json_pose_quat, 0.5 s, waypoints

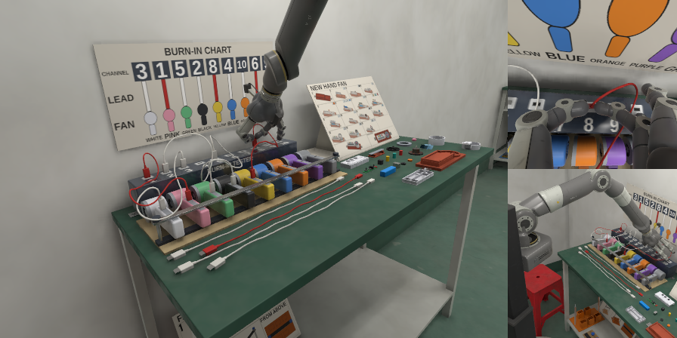R 768 -423 120, 51 -32 -80, -42 -90 9, 8, tips 0 -18 158, 30 93 177, 0 13 161, -30 94 176. Base. Camera 325 423 341, 45 -83 -33, -89 -45 -7
{"arm": {"position": [0.768, -0.423, 0.120], "rotation": [0.111, 0.928, -0.192, 0.300], "gripper": 0.008, "thumb": [0.000, -0.018, 0.158], "index": [0.030, 0.093, 0.177], "middle": [0.000, 0.013, 0.161], "ring": [-0.030, 0.094, 0.176]}, "base": [0.000, 0.000, 0.000]}

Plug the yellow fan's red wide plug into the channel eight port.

{"arm": {"position": [0.767, -0.424, 0.103], "rotation": [0.112, 0.928, -0.193, 0.298], "gripper": 0.000, "thumb": [0.000, -0.005, 0.151], "index": [0.030, 0.094, 0.176], "middle": [0.000, -0.007, 0.149], "ring": [-0.030, 0.094, 0.177]}}
